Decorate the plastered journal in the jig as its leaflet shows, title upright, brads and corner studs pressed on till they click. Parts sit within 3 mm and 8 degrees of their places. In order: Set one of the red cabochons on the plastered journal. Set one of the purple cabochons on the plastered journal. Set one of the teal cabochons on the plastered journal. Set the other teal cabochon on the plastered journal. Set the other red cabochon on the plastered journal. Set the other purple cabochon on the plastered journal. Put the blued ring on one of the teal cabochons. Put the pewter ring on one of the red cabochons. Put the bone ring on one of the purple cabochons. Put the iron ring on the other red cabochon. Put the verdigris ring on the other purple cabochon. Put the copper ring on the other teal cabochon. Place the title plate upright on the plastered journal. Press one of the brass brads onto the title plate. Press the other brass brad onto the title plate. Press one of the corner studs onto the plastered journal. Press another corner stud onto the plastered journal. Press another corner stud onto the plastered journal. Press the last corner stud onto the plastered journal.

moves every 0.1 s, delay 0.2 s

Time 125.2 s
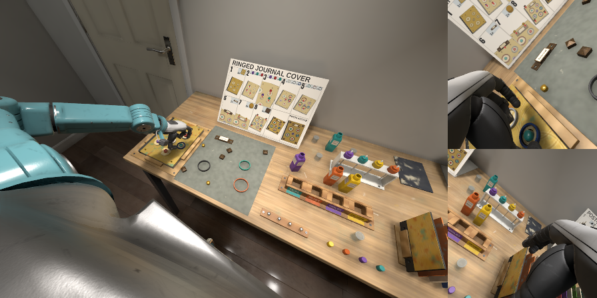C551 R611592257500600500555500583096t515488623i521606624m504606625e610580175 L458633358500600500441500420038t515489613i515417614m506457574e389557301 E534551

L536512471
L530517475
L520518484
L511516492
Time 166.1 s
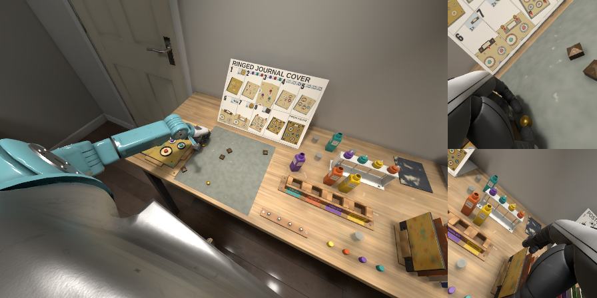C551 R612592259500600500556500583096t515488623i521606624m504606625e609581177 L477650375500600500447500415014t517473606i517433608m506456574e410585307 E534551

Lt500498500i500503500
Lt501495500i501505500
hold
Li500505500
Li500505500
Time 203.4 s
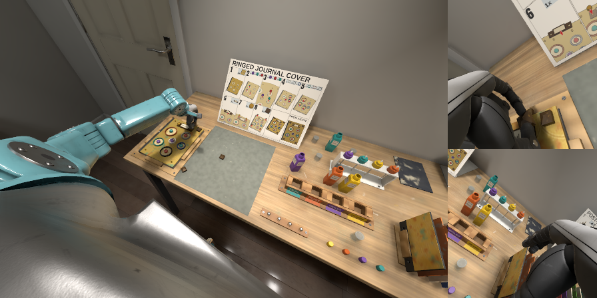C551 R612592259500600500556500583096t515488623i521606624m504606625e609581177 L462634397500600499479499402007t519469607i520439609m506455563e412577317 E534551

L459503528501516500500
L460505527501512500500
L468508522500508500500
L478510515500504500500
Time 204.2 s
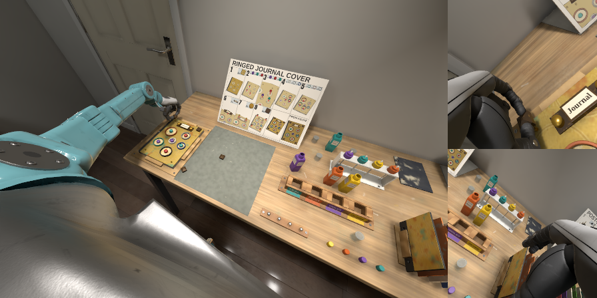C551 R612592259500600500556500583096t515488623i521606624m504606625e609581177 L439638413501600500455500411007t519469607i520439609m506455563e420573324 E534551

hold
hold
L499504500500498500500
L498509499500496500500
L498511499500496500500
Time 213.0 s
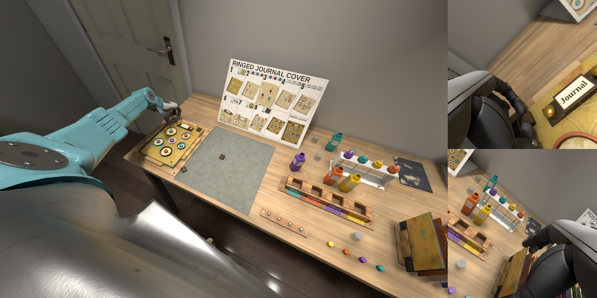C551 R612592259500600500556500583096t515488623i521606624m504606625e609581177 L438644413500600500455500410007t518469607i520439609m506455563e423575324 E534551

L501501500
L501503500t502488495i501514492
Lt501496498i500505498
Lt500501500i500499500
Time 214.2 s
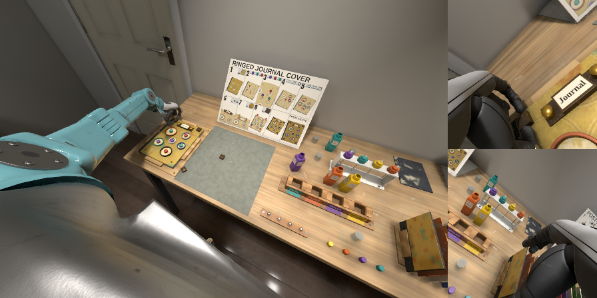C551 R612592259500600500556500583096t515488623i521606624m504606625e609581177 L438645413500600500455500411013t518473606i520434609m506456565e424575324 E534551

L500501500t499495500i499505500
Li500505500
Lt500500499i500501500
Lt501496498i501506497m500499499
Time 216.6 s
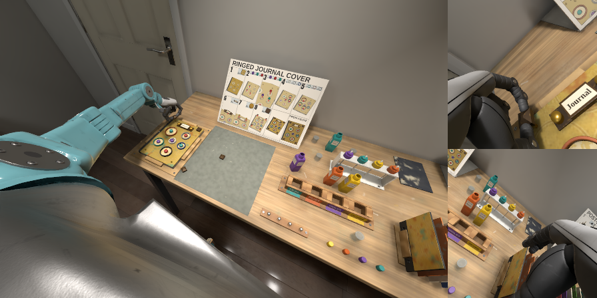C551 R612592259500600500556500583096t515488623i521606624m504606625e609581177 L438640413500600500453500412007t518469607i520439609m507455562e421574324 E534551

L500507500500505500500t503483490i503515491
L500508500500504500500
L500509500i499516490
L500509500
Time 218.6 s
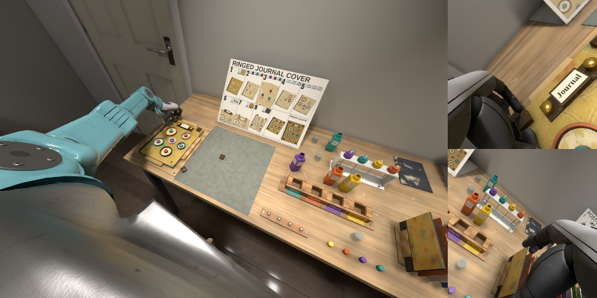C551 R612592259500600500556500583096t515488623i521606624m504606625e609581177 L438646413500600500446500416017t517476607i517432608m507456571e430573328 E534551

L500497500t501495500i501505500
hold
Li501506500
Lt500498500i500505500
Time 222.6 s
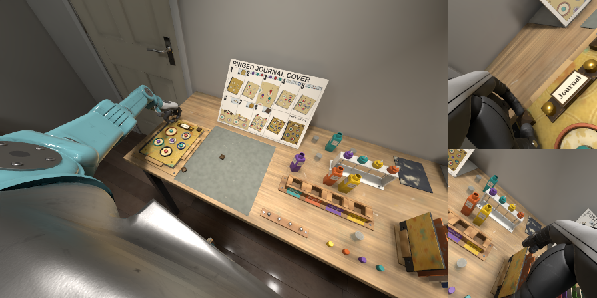C551 R612592259500600500556500583096t515488623i521606624m504606625e609581177 L438644413500600500445500417007t518469607i518439609m507455563e429572328 E534551

L501509499
L501509499500501501500
hold
hold
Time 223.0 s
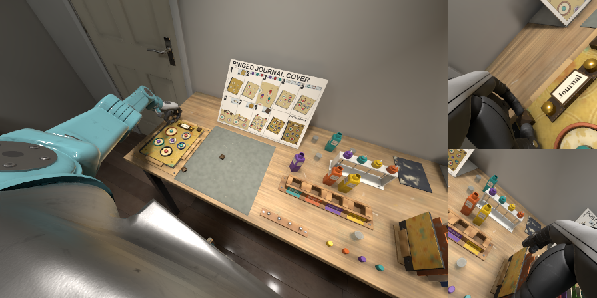C551 R611592257500600500555500584096t515488623i521606624m504606625e610581175 L435645409500600501446501416007t518469606i518439608m507455563e432570326 E534551

hold
L501508498499500500500t501488495i503513493
Lt500496498i501505498
Lt499501500i499500500
Lt499502500i499499500
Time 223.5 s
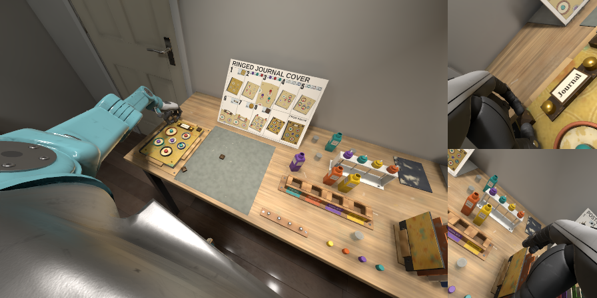C551 R611592257500600500555500583096t515488623i521606624m504606625e610581175 L435645409500600500446501416008t519469606i519439608m507455563e432569326 E534551

Lt499503500i499498500
Lt500503500i500497501
Lt500506502i499492501m500500502
Lt499506502i498491502m500501506
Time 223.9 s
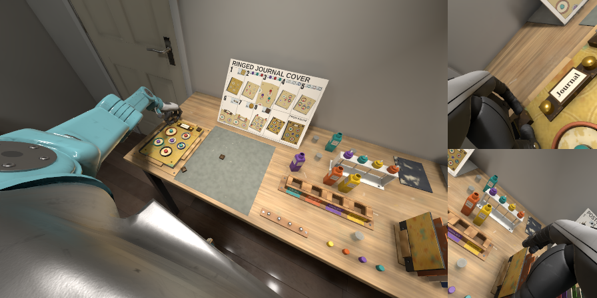C551 R611592257500600500555500584096t515488623i521606624m504606625e610580175 L435646409500600500446501416010t518472606i518438607m507455563e432570326 E534551

L500504499t499506501i498492501m500502507
Li499494501m500501507
Lm500500505
Lt500502501i500499500m500499504
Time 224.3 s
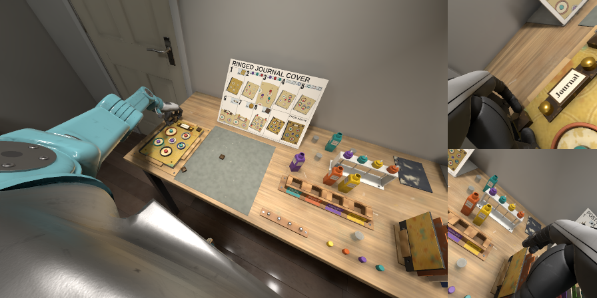C551 R611592257500600500555500584096t515488623i521606624m504606625e610580175 L436646409500600500446500416017t517476605i517430607m507457570e432569326 E534551

Lt500497500i501507498m500499501
Lt501491499i502512496m500500497
Lt501486497i502515494
Lt501489498i502512495m500500497
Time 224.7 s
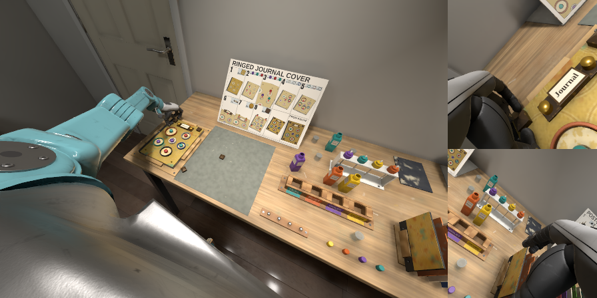C551 R611592257500600500555500583096t515488623i521606624m504606625e610580175 L436646409500600500446500416015t517474605i517432607m507456572e433569326 E534551

L498501499t501493498i502510496m500500497e493505496
L498498499t501495499i502509497m500500497e484509492
L499496499500499500500t500497499i501507497m500500497e480509489
L499495499500497500500t500504501i499500500m499500506
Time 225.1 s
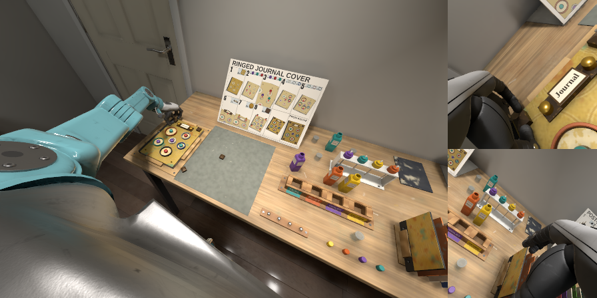C551 R611592257500600500555500584096t515488623i521606624m504606625e610581175 L436645409500600500445500416012t517471605i518432608m507457568e430571325 E534551

L499496499500496500500t500504501
L499497499500495500500
L500499500500496499500i500499500
L500499500500496499500t500499500
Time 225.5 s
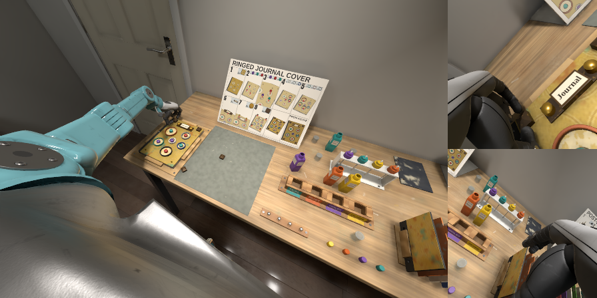C551 R611592257500600500555500583096t515488623i521606624m504606625e610580175 L435644408500600500450499413015t517475606i517432608m506457574e424573322 E534551

L500499500501497500500t500499500
hold
L500500500
hold
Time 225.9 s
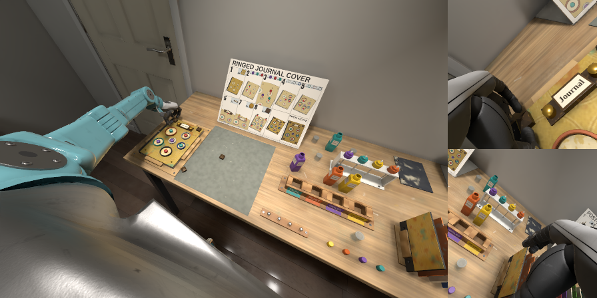C551 R612592259500600500556500583096t515488623i521606624m504606625e609581177 L438644413500600500452500412015t517474606i517432607m506457574e424574325 E534551

Lt500495500i500505500
hold
Li500505500
Li500505500
Lt500499500i500505500
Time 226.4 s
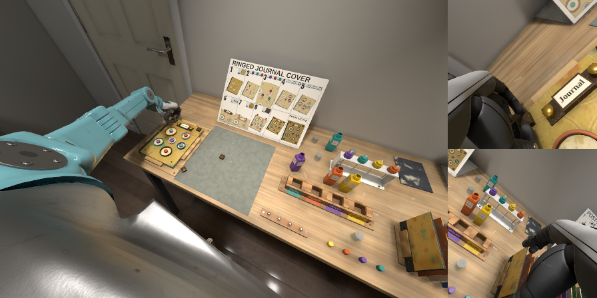C551 R612592259500600500556500583096t515488623i521606624m504606625e609581177 L438644413500600500452500412009t517470607i518436608m506457574e423574325 E534551

Lt500498500i500505500
Lt500499498i500503498
Li501503497m500500498
Lt501495498i501506497
Lm501500497
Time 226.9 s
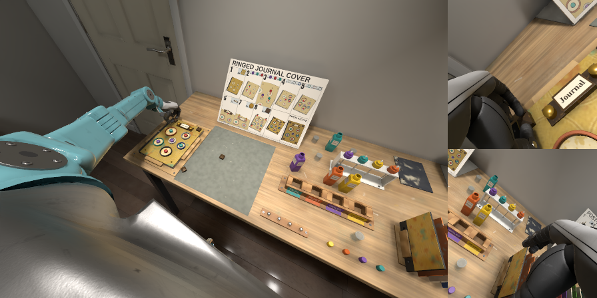C551 R612592259500600500556500583096t515488623i521606624m504606625e609581177 L438644413500600500452500412007t517469606i518438608m506457573e424574325 E534551

Li501507497m501500497
Lt501494498i502508497
Lt501493497i502509496m500500498
hold
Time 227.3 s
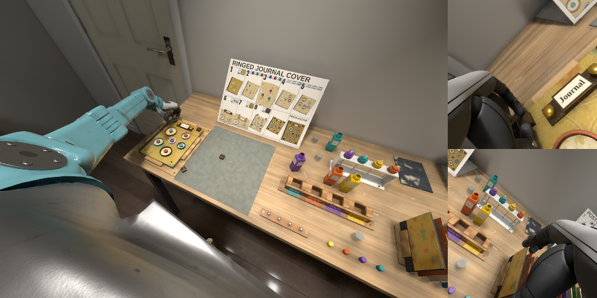C551 R612592259500600500556500583096t515488623i521606624m504606625e609581177 L438644413500600500452500412007t518469607i518438609m507457569e424574325 E534551

L500499500
L500497500t500492496i501510495m500499499
hold
L500497500t501490495i502512494m500500498
L500497500500499500500
Lt501489494i502513493
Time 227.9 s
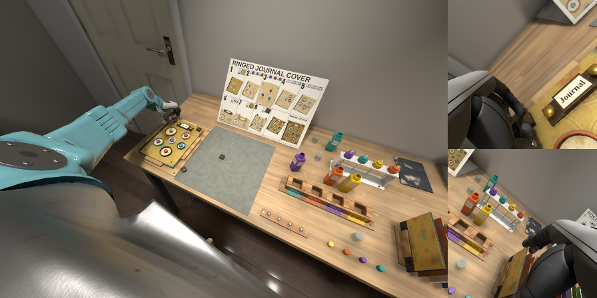C551 R612592259500600500556500583096t515488623i521606624m504606625e609581176 L438644413500600500452500412007t517469607i518438609m507456568e423574325 E534551

hold
Lt502487493i503514492m500499499
hold
L499497500
L500496500t502486493i503515491m500500499
hold
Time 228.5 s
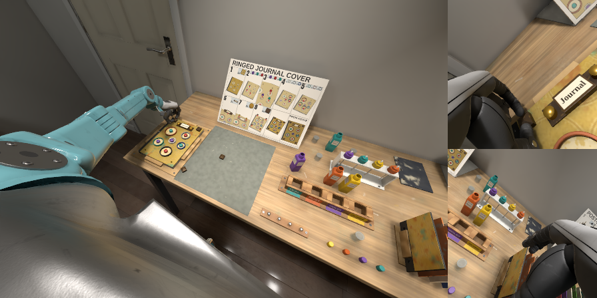C551 R612592259500600500556500583096t515488623i521606624m504606625e609581177 L438643413500600500453500412007t518469607i518439609m507455566e423574325 E534551

Lt501485492i502516490m500500499
Lt500484491m500500499
L501499499
Lt501483490i502517489m500500499
L500500499
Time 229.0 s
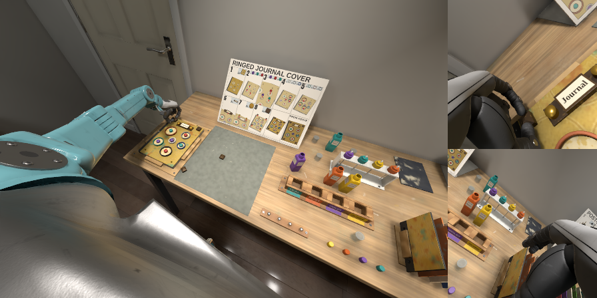C551 R612592259500600500556500583096t515488623i521606624m504606625e609581176 L438643413500600500453500412007t519469607i520439609m507455564e422574325 E534551

L500502499
L500503500
L500502500t502487493i503514492m500500499
L500501499t501495498i501505498m500500499
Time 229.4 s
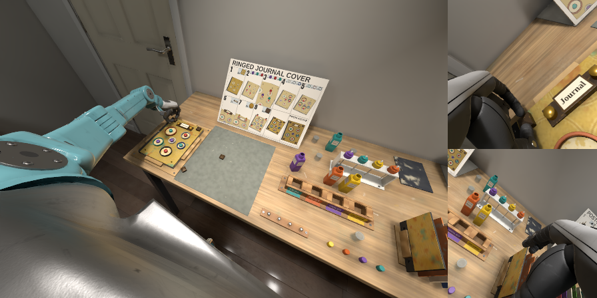C551 R612592259500600500556500583096t515488623i521606624m504606625e609581177 L438644413500600500453500412007t517469607i518439609m507455564e423574325 E534551

Lt500501500i500499500m500500501
Lt500502500m500500501
Lt500503501i500498500
L499501500t500503500i500497500
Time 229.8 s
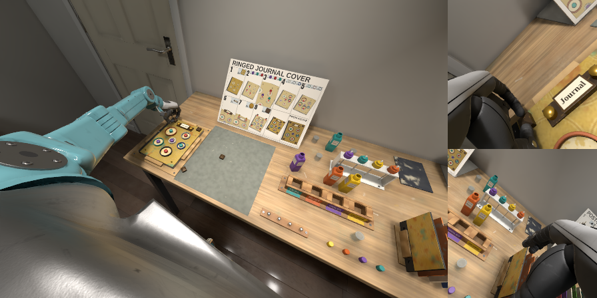C551 R612592259500600500556500583096t515488623i521606624m504606625e609581177 L438644413500600500453500412007t517469607i518439609m507455564e423574325 E534551

Lt500506501i499493500m500500501
Lt500503499i499493499m500501505
Li500496499m500501507
Li500500499m500501507
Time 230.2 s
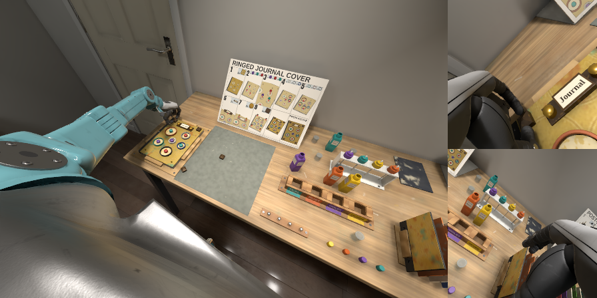C551 R612592259500600500556500583096t515488623i521606624m504606625e609581177 L438644413500600500453500412015t517474608i517433609m507456565e423574325 E534551

Lm500500505
hold
hold
L500495500m500500501
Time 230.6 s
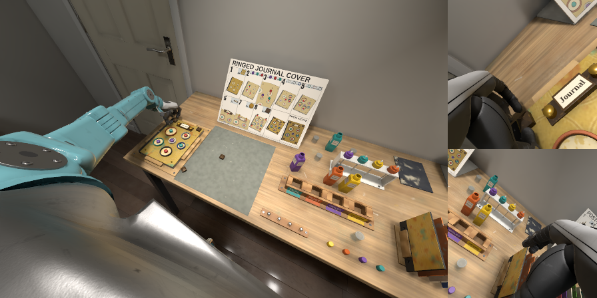C551 R612592259500600500556500583096t515488623i521606624m504606625e609581177 L438644413500600500453500412016t517475607i517432608m507457573e423574325 E534551

L501490500
L502486498
L506484494t500501500i500499500
L516485486
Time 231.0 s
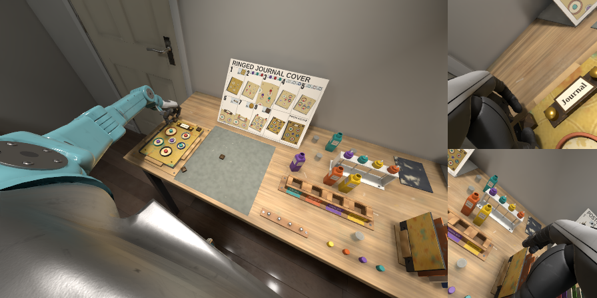C551 R612592259500600500556500583096t515488623i521606624m504606625e609581177 L438641413500600500453500412016t517475607i517432608m507457574e420573324 E534551

L527487476
L535490468
L540493463
L543495462
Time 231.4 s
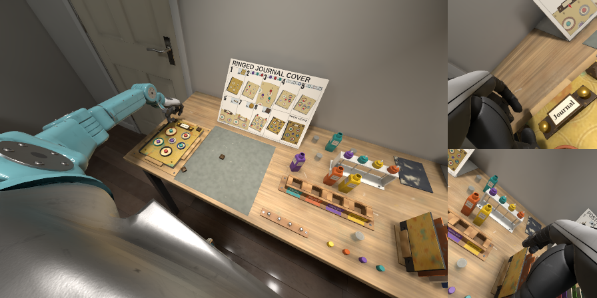C551 R612592259500600500556500583096t515488623i521606624m504606625e609581177 L446635406499600500453500412017t517475607i517431608m507457574e409571318 E534551

L543496462
L543498462
L543500462
L543502462
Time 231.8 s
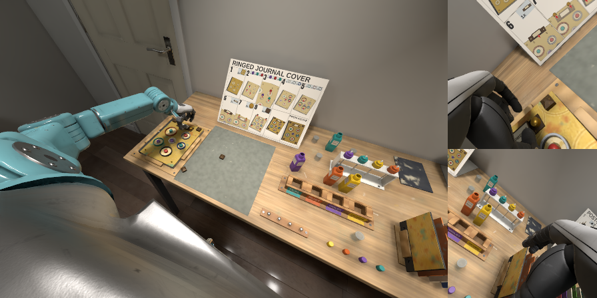C551 R612592259500600500556500583096t515488623i521606624m504606625e609581177 L463633390499600500453500412017t517475607i517431608m507457574e405571315 E534551

L542503462499499499500
L542505462
L542507464
L539512466500500500500
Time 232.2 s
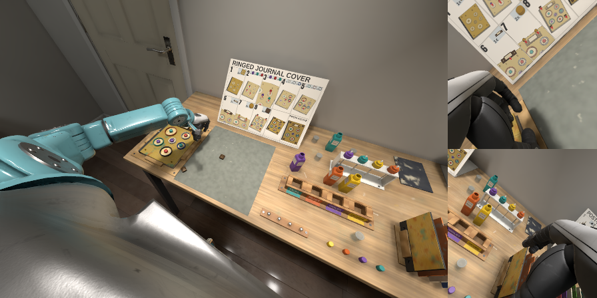C551 R612592259500600500556500583096t515488623i521606624m504606625e609581177 L481634374500600500454500411017t517475607i517431608m507457574e409579313 E534551

L534515470e521522494
L524517478e516516495
L513516488
L505511495
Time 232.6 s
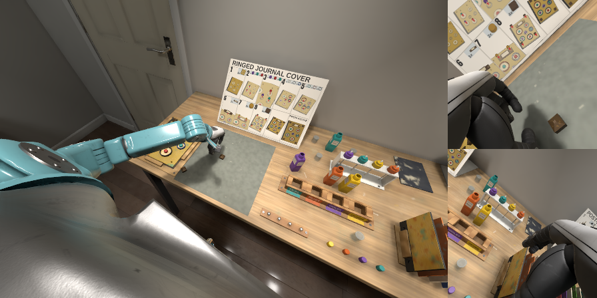C551 R611592257500600500555500583096t515488623i521606624m504606625e610580175 L494639356500600500455500411017t517475607i517431608m507457574e416588305 E534551

hold
hold
hold
L499505500
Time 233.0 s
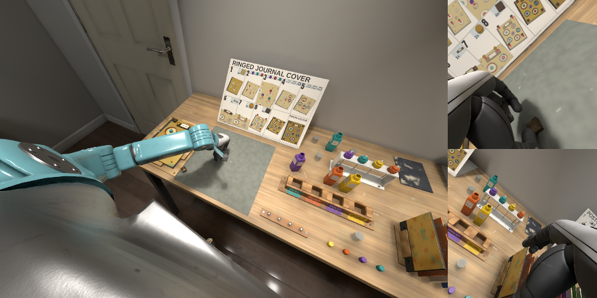C551 R612592259500600500556500583096t515488623i521606624m504606625e609581177 L499643358500600500454500411017t517475607i517431608m507457574e419590309 E534551

L499510501500499500500
L500512500
L501511500
L500510500
L500509500
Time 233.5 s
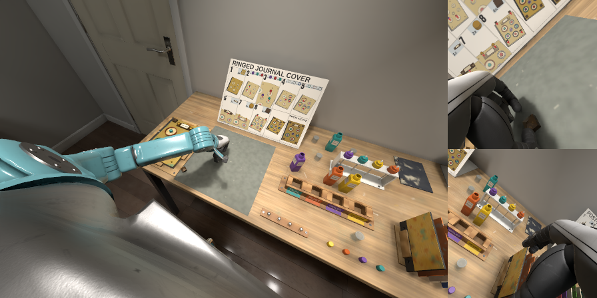C551 R612592259500600500556500583096t515488623i521606624m504606625e609581177 L498647358500600500455500411017t517475607i517431608m507457574e420592308 E534551

hold
L500502500
hold
Lt501495500i501505500
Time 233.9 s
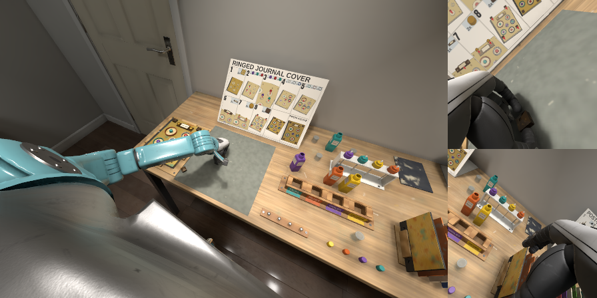C551 R612592259500600500556500583096t515488623i521606624m504606625e609581177 L498650358500600500454500411017t517475607i517431608m507457574e420592307 E534551

hold
Li500505500
Li500505500
Lt500499500i501505500
Lt500498500i501505500
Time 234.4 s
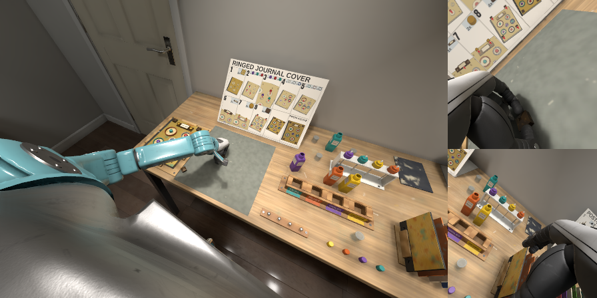C551 R612592259500600500556500583096t515488623i521606624m504606625e609581177 L498650358500600500455500411010t518471607i518436608m507457574e420592307 E534551

Lt499499498i500503498
Lt500492496i501508495m500500497
Lt501486493i502513492
Lt502485493i503514492m500500497
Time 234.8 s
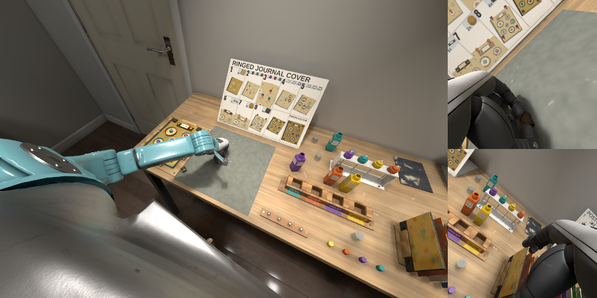C551 R612592259500600500556500583096t515488623i521606624m504606625e609581177 L498650359500600500455500411008t518471606i518439608m507457574e420592308 E534551

Lt502483492i504516491m500500497
Lm500500497
Lm500500497
Lt501483491i504517490m500500497
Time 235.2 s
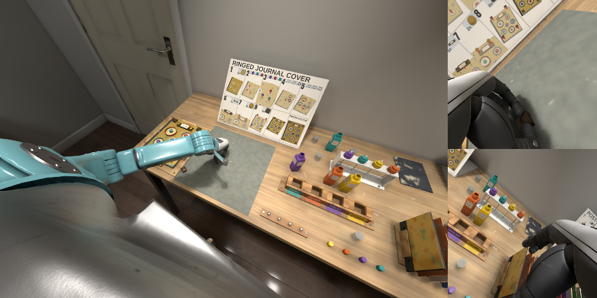C551 R612592259500600500556500583096t515488623i521606624m504606625e609581177 L498650359500600500454500411007t518469607i518439608m507457570e420592308 E534551

hold
L500500500m500500497
L500495500
L500489500
